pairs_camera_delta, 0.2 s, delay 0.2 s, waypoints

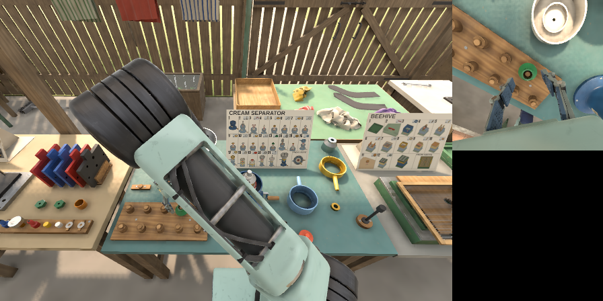R -189 208 748, 0 68 73, 66 -55 51, 70. Base. Camera 765, 0 -69 -73

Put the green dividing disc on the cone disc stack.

position x=+0 y=+5 z=+5 rotation rx=+0.0 ry=-0.1 rz=+0.1 | base forward=+0 left=+0 turn_left=+0.0
